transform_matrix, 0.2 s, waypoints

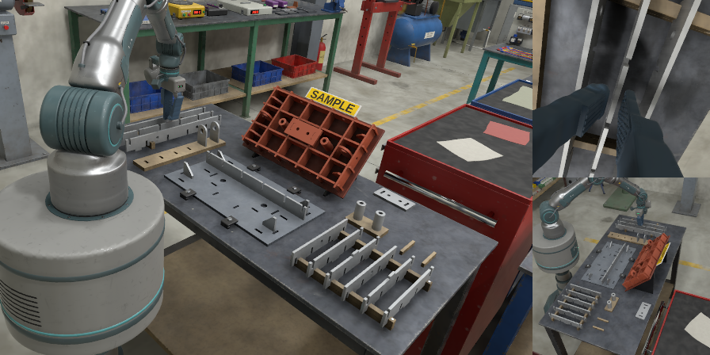R 639 279 66, 0 0 -100, 25 97 0, 15. Base. Camera -545 -656 692, 80 36 -49, 47 -88 12
matrix: -0.968 0.253 -0.001 0.639 0.253 0.968 0.003 0.279 0.002 0.003 -1.000 0.066; gripper: 0.015
base: 0.000 0.000 0.000

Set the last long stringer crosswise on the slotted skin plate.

matrix: -0.968 0.253 0.001 0.638 0.253 0.968 -0.004 0.279 -0.002 -0.004 -1.000 0.050
